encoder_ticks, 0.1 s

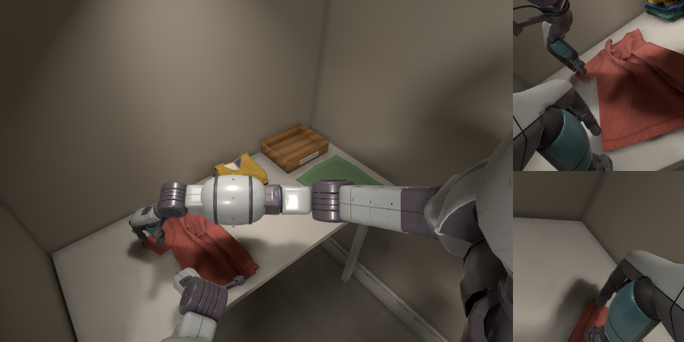R joints 58 23 -51 75 30 -57 27, 843 -78 822, 2 1 -100, 97 24 3, 20, tips 22 30 153, 23 86 154, 9 54 93. L joints 47 32 -65 113 13 -75 55, 581 -9 819, 2 0 -100, -97 25 -2, 20, tips 21 -30 154, 23 -86 155, 9 -54 93. Torso joints 539. Base. Camera 192 223 1701, 43 -60 -68, -82 -57 -2
2707,2310,1464,2907,2388,1394,2360,20,22,30,153,23,86,154,9,54,93,2587,2412,1309,3336,2198,1197,2673,20,21,-30,154,23,-86,155,9,-54,93,539,0,0,2048

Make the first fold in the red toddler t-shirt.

2702,2305,1463,2893,2384,1408,2357,20,22,30,153,23,86,154,8,54,93,2587,2412,1309,3336,2198,1197,2673,20,22,-30,154,22,-87,155,9,-54,93,539,0,0,2048
